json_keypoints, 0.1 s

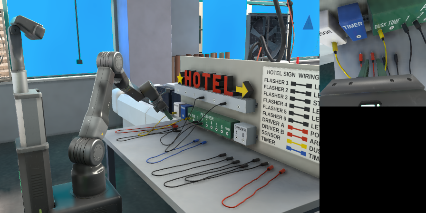R 632 294 928, 56 -12 -82, -20 -98 0, 21. Base. Camera -210 -1261 1383, 44 87 -21, 89 -45 -2
{"arm": {"points": [565.2, 307.8, 1025.9, 636.6, 313.7, 927.5, 628.3, 273.4, 927.7]}, "base": [0.0, 0.0, 0.000]}

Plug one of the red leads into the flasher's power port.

{"arm": {"points": [570.2, 307.4, 1011.8, 641.8, 313.7, 913.5, 633.6, 273.4, 913.6]}, "base": [0.1, 0.0, 0.000]}
